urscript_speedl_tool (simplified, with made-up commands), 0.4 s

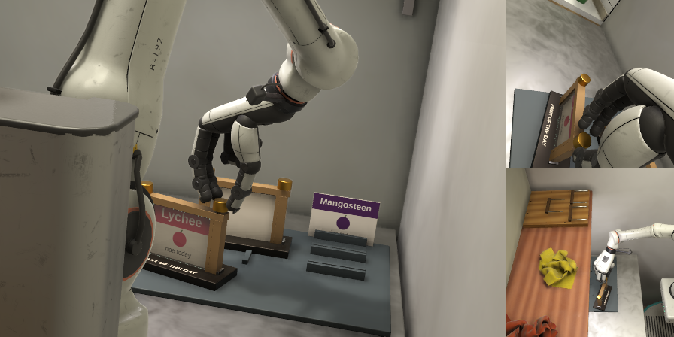R 0 407 1276, -2 100 4, -74 -4 68, 28, tips 21 42 176, 33 91 177, 8 92 178, -14 57 94, -30 55 85. Base. Camera 563, 3 27 96, 99 -12 0

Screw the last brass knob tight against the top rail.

speedl(in_tool([-0.004, 0.000, 0.003, 0.00, 0.08, -1.48]), a=5)
rq_move(215)
set_thumb([0.002, 0.012, 0.000])
set_index([0.000, -0.008, 0.000])
set_middle([0.000, -0.010, 0.000])
set_ring([0.000, 0.000, 0.000])
set_little([0.000, 0.000, 0.000])
set_base([0.000, 0.000, 0.000])
